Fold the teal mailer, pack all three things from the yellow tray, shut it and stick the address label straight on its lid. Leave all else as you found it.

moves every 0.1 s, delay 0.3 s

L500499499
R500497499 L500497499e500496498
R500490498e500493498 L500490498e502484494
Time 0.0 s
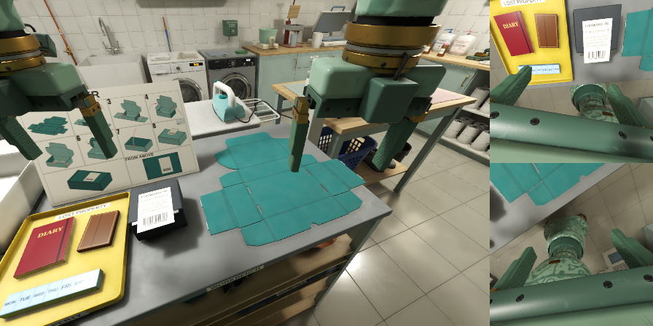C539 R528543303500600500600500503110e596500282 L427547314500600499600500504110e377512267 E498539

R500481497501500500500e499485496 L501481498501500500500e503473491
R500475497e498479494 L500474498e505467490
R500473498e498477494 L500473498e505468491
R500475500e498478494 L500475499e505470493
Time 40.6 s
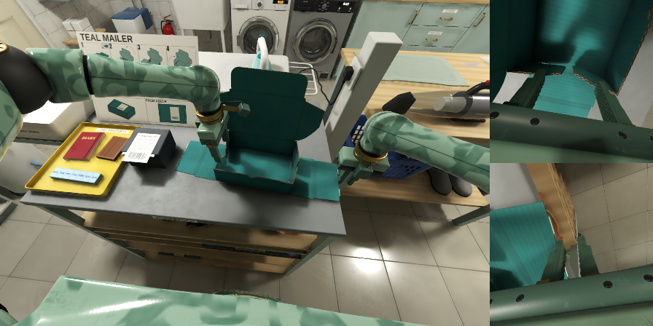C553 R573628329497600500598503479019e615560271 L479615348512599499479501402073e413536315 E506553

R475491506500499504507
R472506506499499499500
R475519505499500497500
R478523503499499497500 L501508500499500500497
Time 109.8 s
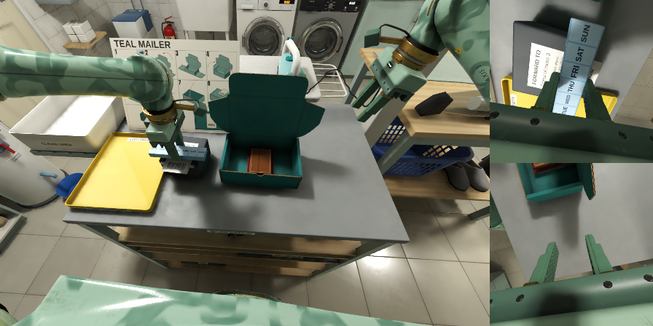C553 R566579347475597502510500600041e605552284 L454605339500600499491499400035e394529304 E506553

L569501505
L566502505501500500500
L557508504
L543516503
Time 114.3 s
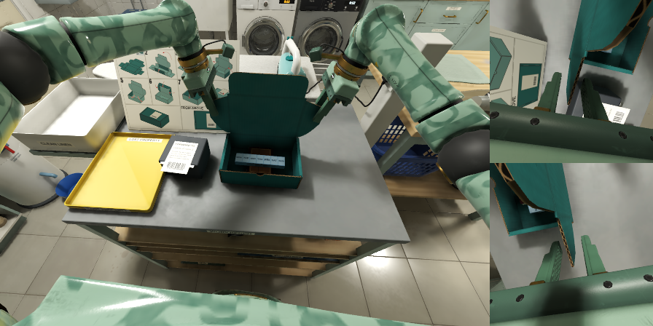C553 R547593360474596499508503600030e585557295 L475593367526596494491496400030e416532314 E506553

hold
R500499499500502500500 L500499499500499500500
R499499497500508499500 L501499496501492500500
R498499494501514499500 L500499493501485500500
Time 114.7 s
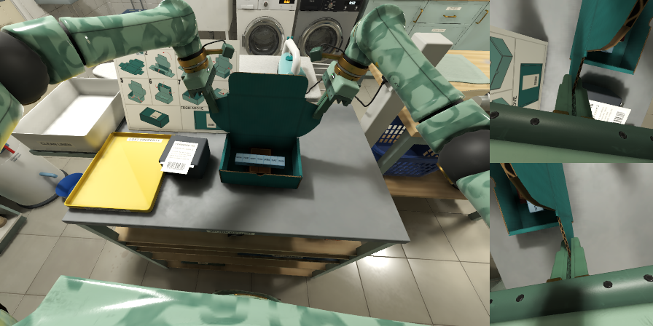C553 R547593360473596499508503600002e585557295 L475593367525597494492497400002e415532314 E506553

R498500492501517499500 L500499492501482500500
R498500491501518500500 L501499492501482500500
R497500492501519500500e509508493 L502500492501482500500
R497500493500519500500 L502500492501481500500
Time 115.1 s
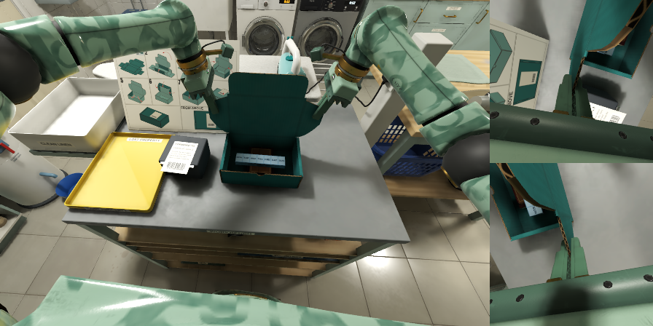C553 R547593359474597503519502598002e587558293 L475593366526597498503498400002e412531313 E506553

R496500493500519500500 L502500492501481500500
R496500493500518500500 L502500493501482500500
R496500493500518500500 L503500493501482499500
R496500494500518500500 L503500493501482499500e500487498
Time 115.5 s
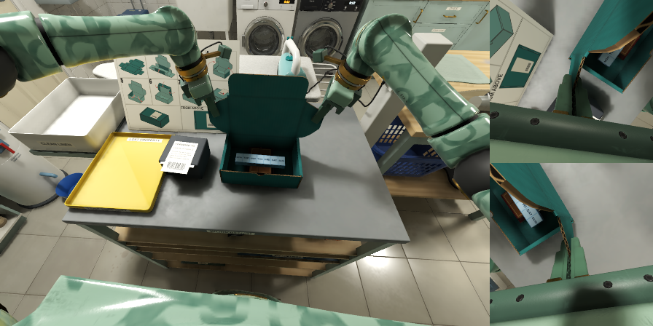C553 R546593356477596513548500588002e593562289 L476593363524597508533500406002e407527311 E506553

R495500494500519500500 L503500493501482499500e502488499
R495500494500519500500 L503500494501481499500
R495501494500518500500 L504500494501481500500
R495501495500518501500 L504501495501482499500
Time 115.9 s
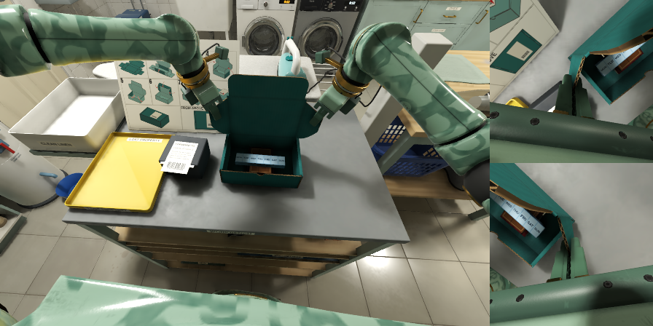C553 R545593354481596520567498574002e595562288 L476593361522596516554501416002e407524311 E506553

R495501495500518501500 L504501494501482499500
R495501496500518501500 L504501495501482499500
R495501496500518501500 L505501496501481499500
R495501497500519501500 L505501496501481499500
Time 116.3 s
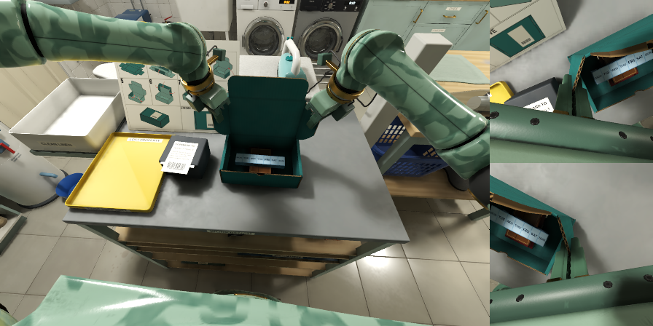C553 R542593352487595527587497550002e597562287 L478593358517596524577502436002e409519311 E506553

R495501497500519501500 L505501496501482499500
R495501498500519501500 L505501497501482499500
R495501498500519502500e493499505 L505501497501481499500
R495501498500519502500 L505501498502481499500
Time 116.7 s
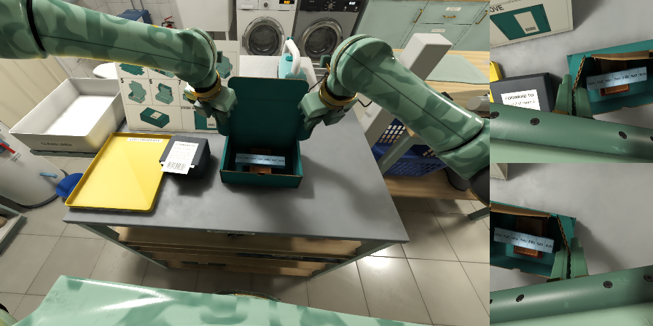C553 R540593351494595532597498525002e596560288 L481593356511595529591501459002e413516311 E506553

R495501499500519502500 L505501498502481499500
R495502499501517502500 L504502498503483499500e517489500
R498505498507511501500 L502505497509489499500e512490499
R500508496513504500500 L499508497515496499500e504498500
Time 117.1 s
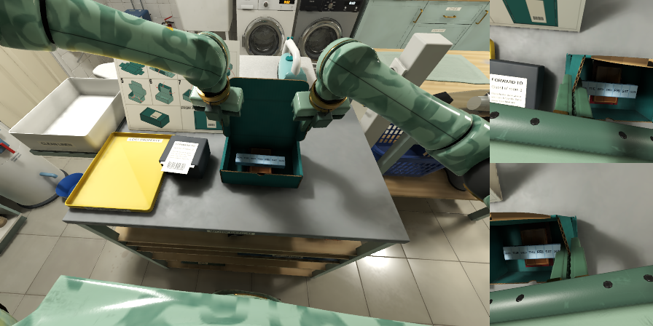C553 R537593350502594534600499498002e593559290 L483593355505594533599500485002e419512312 E506553

R501510496516501499500 L497510496517499499500e498507502
R501511497517500499500 L497511497518500499500e497517505
R502512498518500498500 L497512498518501500500e496525507
R502512498518499498500e505512491 L498513499518501500500e496530507
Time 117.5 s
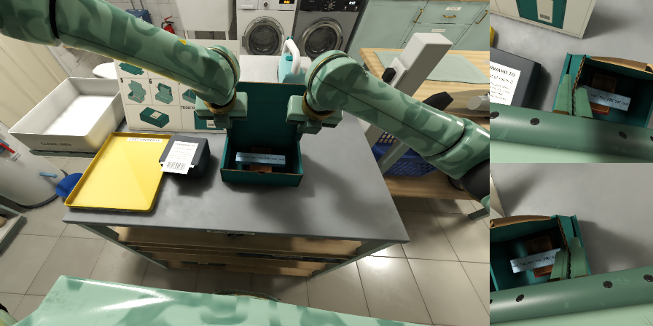C553 R536595349506588547599501486002e594563288 L484595354503588547600498497002e421511312 E506553

R502513499518499498500e508521483 L498514499518501500500e496536507
R503513500517499498500 L499514500517501500500e497538506
R503513500517499498500 L499514501517501499500e497542504
R502513500517499498500 L499514501517501499500e497543502
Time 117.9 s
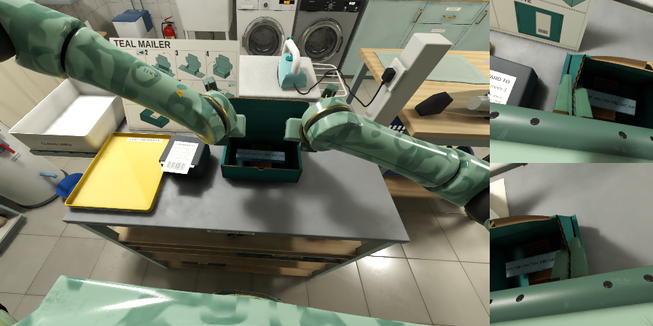C553 R536599348508574567599501487002e598568283 L484599353505574567600498495002e420518314 E506553

R502508500510500499500 L499509501510500500500e498528500
R501503500503500500500 L499504500503500500500
R501500500
hold
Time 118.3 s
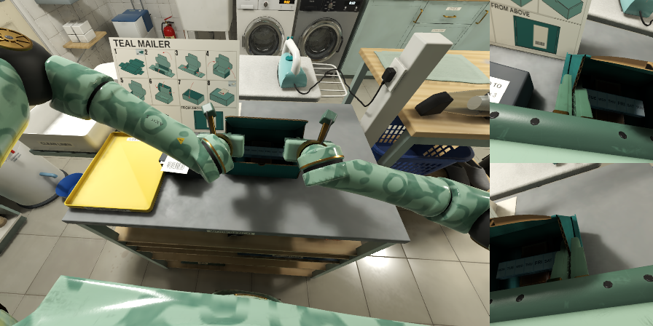C553 R536605348508552585600501490002e600577276 L484604353507552585600499492002e419538315 E506553

R501500500499500500512
R500500501
R498498500500499500500
R497491488
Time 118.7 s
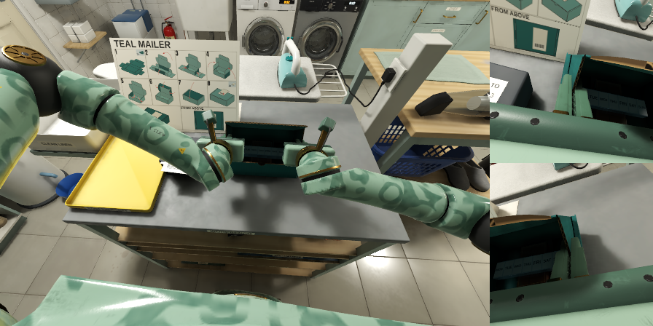C553 R536605348508551586600501490004e600577276 L484605353507551586600499492002e419538316 E506553

R497484475499499500505
R500482471495499506500
R505485477491499513505
R510491487486498520500
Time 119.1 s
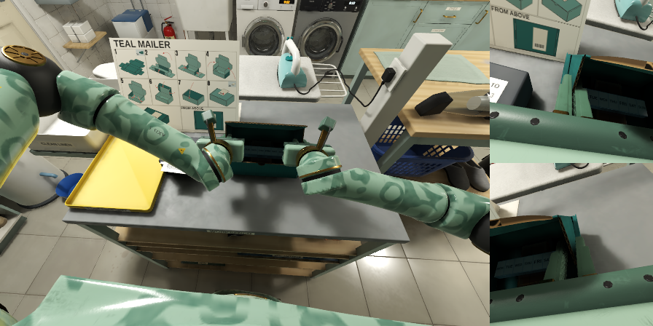C553 R536604346507551586600500491014e600577275 L484605353507551586600499492002e419538315 E506553

R513494495482497526504e535472482
R513494499480496529500
R513493499480496530505
R513491499480497530500
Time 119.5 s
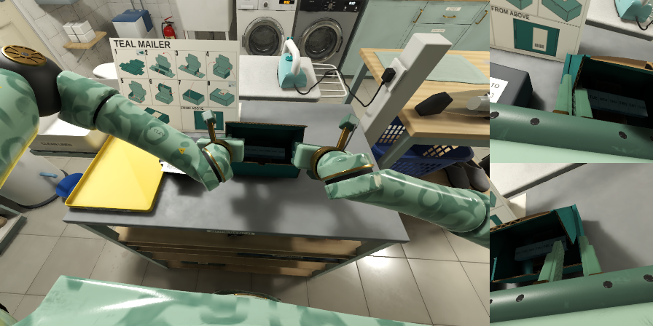C553 R538598337493564576597521492028e611571268 L484605353507551586600499492002e419538316 E506553

R512490499479497531503
R508489500480497531500
R505488501480497531500
R501488502481497530500
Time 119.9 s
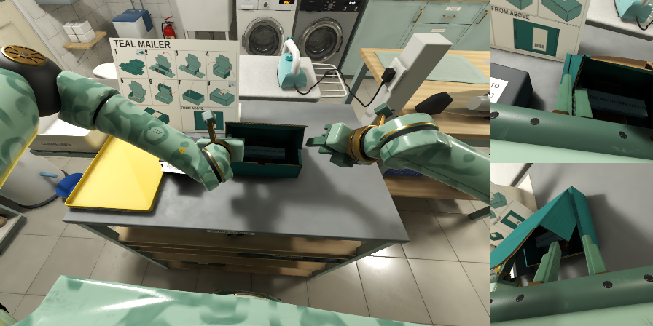C553 R544596336460573555581556484036e622562259 L484605353507551586600499492002e419538316 E506553

R498487502480497530503
R496486502480497530500
R496485502481496530500
R497486502481496530500
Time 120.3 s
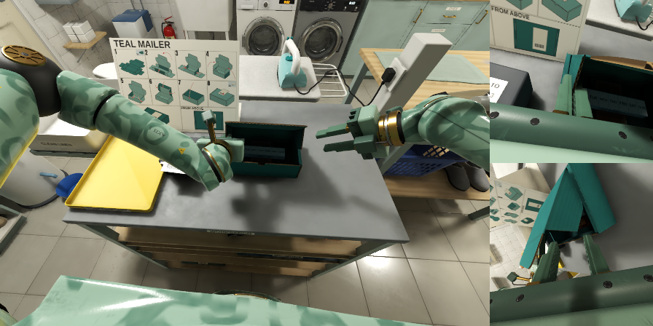C553 R545591336428561533551579466039e623562257 L483605353507551586600499492002e419538316 E506553

R497486502480497530500e482527508
R496485503480497530500e476535507
R492486502482497527500e469540506
R481491503487497519500e467537506
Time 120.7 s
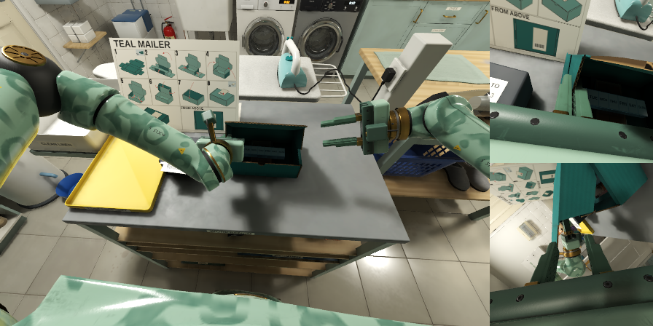C553 R544585337406530515517581444039e617570260 L483605353507551586600499492002e419538315 E506553

R469496502494498509497e469530507
R463499503e471524507
R466499503e476517505
R479499501500501500500
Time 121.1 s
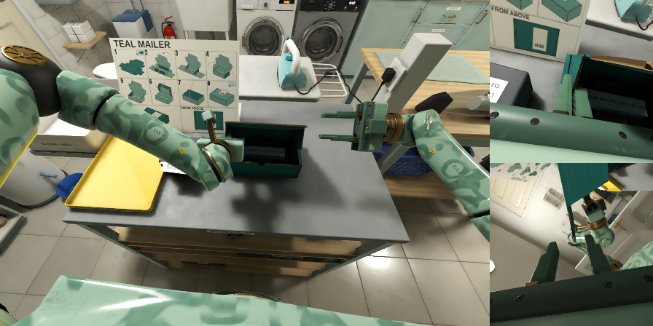C553 R538581338400501508495569428037e604584263 L483605353507551586600499492002e419538316 E506553

hold
R500500500
hold
R500500500500500500464
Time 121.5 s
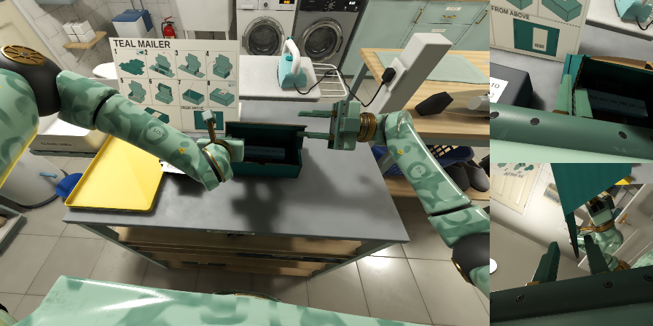C553 R527580339400500509494568427036e598589265 L484605353507551586600499492002e419538316 E506553

hold
hold
hold
L500501500500500500512
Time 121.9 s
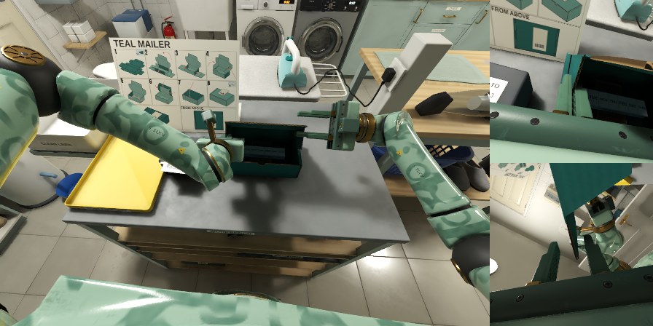C553 R527581339400500509494568427009e598589265 L484605353507551586600499492002e419538315 E506553

L501501501
L502499499500501501500e496506499
L501492487e489513497
R499500499 L498485476500502501508e483515495
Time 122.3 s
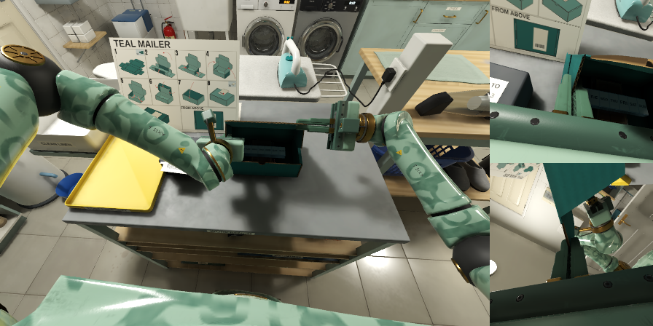C553 R527580339400500509494568427002e598589265 L483605353507551586600499493014e419538315 E506553

R499503496503500500500 L494483475498507502500e478503493
R499507494506500500500 L491486482496513505513
R499509492508500500500 L488492496494521508500
R499509492508500500500 L486498507492527510512
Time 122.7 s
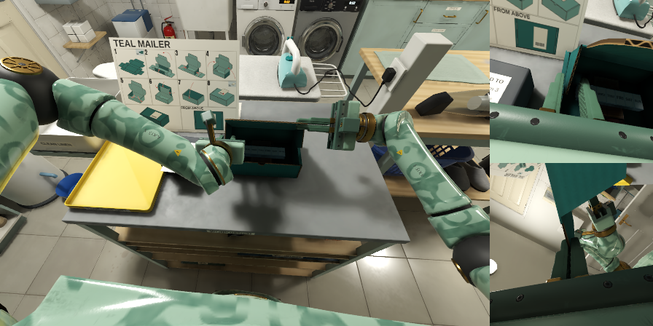C553 R527580339400500509494569428002e598589264 L483601347508552585599500490022e412542313 E506553

R499509493508500500500 L486501512490531511500
R499509493508500500500 L487501512490531512509e464477477
R500510493508500500500 L492502511490531512500e476486483
R500509494508500499500 L497504510490531510508e492487492
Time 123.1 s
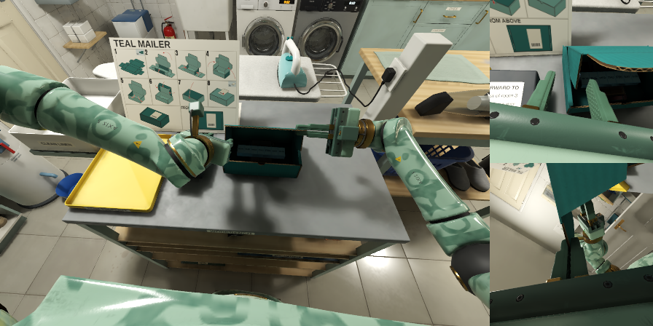C553 R527584336400500509494577436002e598592261 L478599346527562574590510458047e397530307 E506553

R500509495507499500500 L502505509491528509500e508476502
R500508496506500500500e498502498 L503503508493524508500e521469507
R500508496506500500500e497505495 L503504508494521508507e523477509
R500508495506500500500 L502504509494522509500e516499509
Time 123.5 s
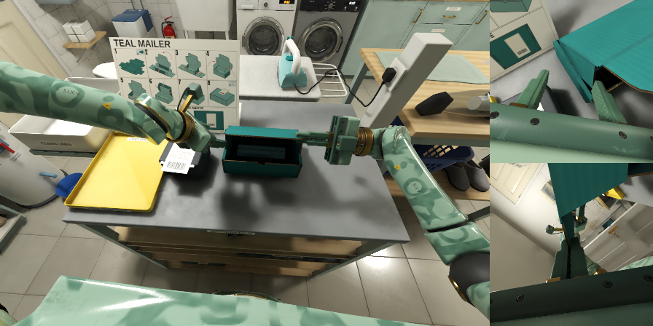C553 R527587333400500509495584445002e597594258 L475601351544577547561513422064e393522303 E506553

R499508495506500500500 L503505508493524509500e509516509
R499507496506500500500 L503506506492526509508
R499509495507500499500 L503507507491529510500
R499510495508500499500 L505513505492525509500
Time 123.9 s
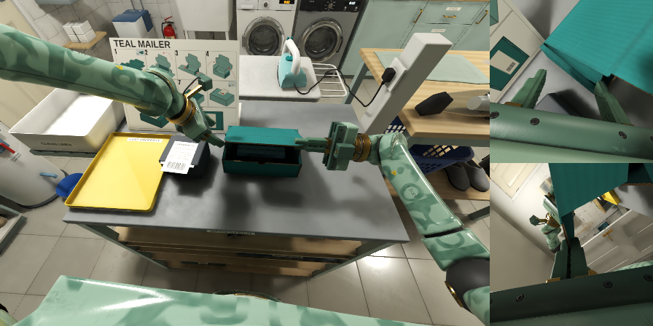C553 R527591331400500509496588453002e596596256 L477603354545586525531511406071e399520307 E506553

R500510495508500500500 L508522503495515505500
R500510495508500500500 L507524501499506502500
R499510496508500499500 L503518500
R499510496508500499500 L501513500
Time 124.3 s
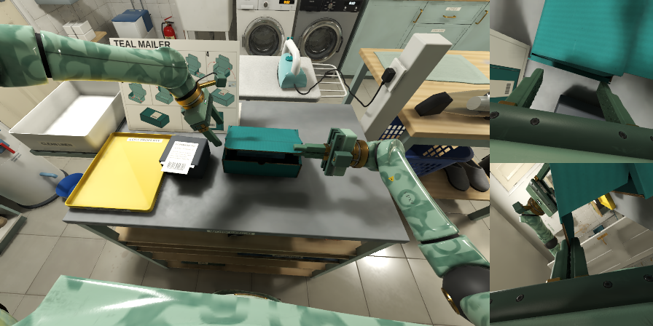C553 R526594329400500509497592461002e595598254 L478607357539592500497502400079e407528311 E506553

R500510496508500500500 L500512499500500500500
R500511496514500499500 L499509499
R500513497525500498500 L499509499
R500513499533500497500
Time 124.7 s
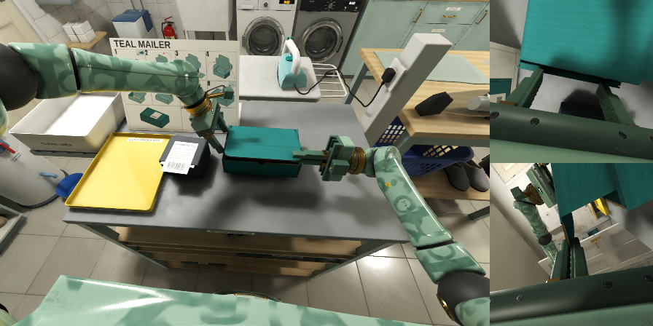C553 R526599328400500509498596473002e592600252 L480615357538593497492500400079e411535313 E506553

R500510502536500497500
R500508505537501497500
R501505507536501497500
R501502510536501497500
